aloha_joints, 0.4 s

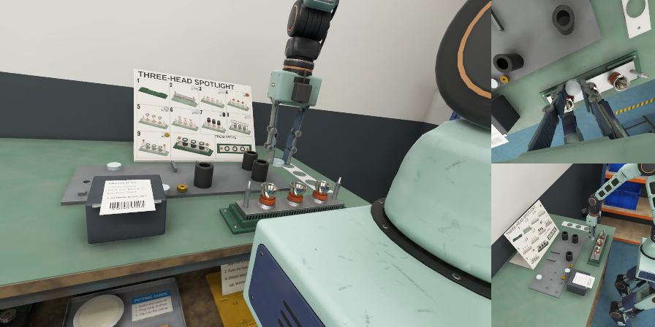R joints 3 19 -9 123 6 39 -6, 416 -73 135, 0 1 -100, -18 -98 -1, 31. Torso joints 363. Base. Camera -36 254 291, 83 -45 -33, -42 -90 15
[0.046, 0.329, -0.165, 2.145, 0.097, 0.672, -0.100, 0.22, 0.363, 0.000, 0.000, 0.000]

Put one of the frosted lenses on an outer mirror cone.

[0.296, 0.299, -0.187, 2.199, 0.087, 0.656, -0.527, 0.18, 0.363, 0.000, 0.000, 0.000]
